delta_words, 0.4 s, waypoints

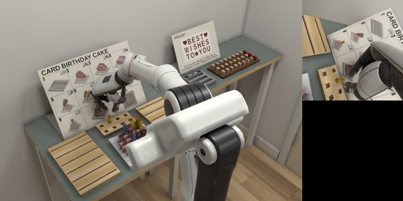R -169 866 1040, 7 97 24, -96 0 30, 7, tips 21 46 176, 22 87 178, 9 62 105, -14 57 94, -30 55 84. Base. Camera 973, 0 62 78, 100 0 0

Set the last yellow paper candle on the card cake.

R left 6 down 25 away 9 ccw 5 open 1t500500500i500499500m500500500r500500500l500500500 B500500500
